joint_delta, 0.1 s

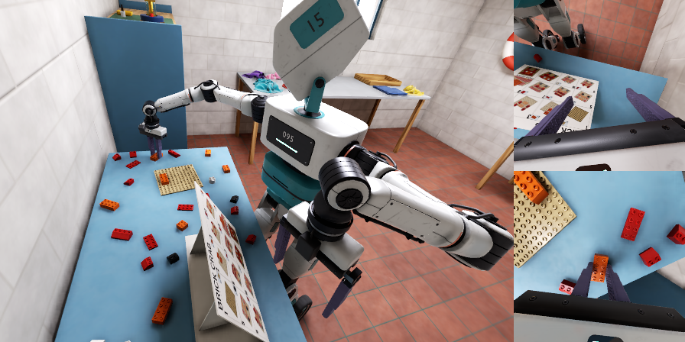R joints 76 82 -99 58 -79 69 -58, 355 -687 781, 0 0 -100, 52 -85 0, 30. L joints 114 63 -89 101 -74 109 -139, 420 340 1070, 0 0 -100, 0 100 0, 128. Torso joints 335. Base. Camera 711 460 1533, -57 -59 -58, -77 63 12

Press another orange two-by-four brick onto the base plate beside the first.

R511508507510489514506491 L500501500500500500500500 B500500500
